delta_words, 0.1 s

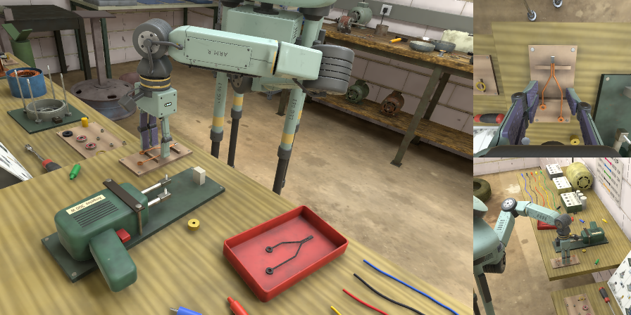R -148 400 656, 0 100 0, 75 0 -66, 48. Camera 1336, 6 53 84, 99 -11 0

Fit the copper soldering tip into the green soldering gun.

R right 0 tipaway 0 close 17
